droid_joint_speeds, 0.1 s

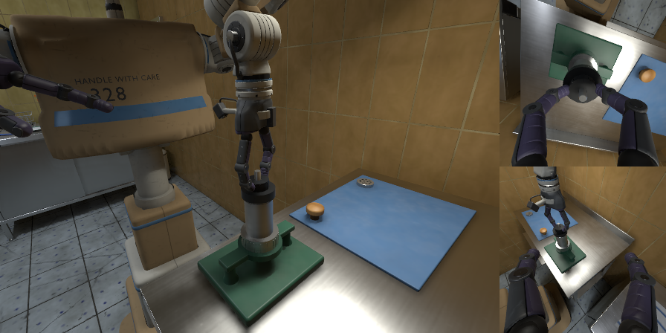R joints 67 55 -32 142 -70 -5 -154, 378 -135 369, 50 71 -50, 82 -57 1, 126, tips 0 -74 146, 0 74 147. L joints 118 4 -121 84 -63 30 105, 428 119 219, 1 0 -100, -43 90 0, 34, tips 0 25 146, 0 -25 146. Torso joints 592. Base. Camera 764 -111 414, -78 50 -38, 55 83 -4

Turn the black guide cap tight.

[0.00, 0.00, 0.00, 0.00, 0.00, 0.00, 0.00, 0.00, 0.000, 0.000, 0.000, 0.000, 0.000, 0.000, 0.17, -0.09, -0.33, 0.07, 0.39, 0.18, -2.07, 0.85, 0.000, 0.000, 0.000, 0.000, 0.000, 0.000, 0.000, 0.000, 0.000, 0.00]
